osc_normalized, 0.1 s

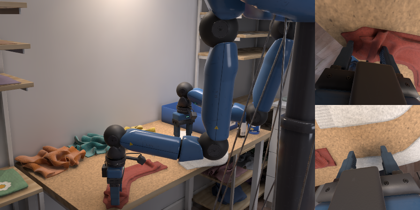R 428 -46 87, 0 0 -100, -17 -99 0, 58. L 324 416 18, 3 -2 -100, 71 -70 3, 63. Base. Camera -494 1025 615, 69 -68 -26, -70 -72 1

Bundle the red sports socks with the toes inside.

[0.000, 0.000, 0.000, 0.000, 0.000, 0.000, -0.24, 0.000, 0.000, -0.009, 0.000, 0.000, 0.000, -0.34, 0.000, 0.000, 0.000]
